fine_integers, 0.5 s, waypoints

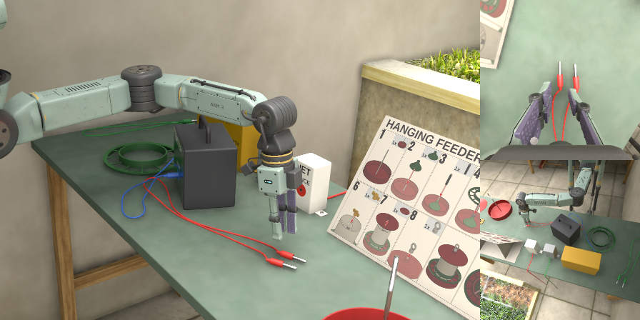R 615 -472 848, 2 -15 -99, -99 -16 0, 30. Base. Camera -262 -1076 1465, 70 58 -40, 65 -75 5
61517,-47221,84850,23080,-19732,1799,2967,0,0,0

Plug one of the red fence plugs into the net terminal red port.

61278,-47655,83750,23060,-19701,1855,2968,-5,0,0
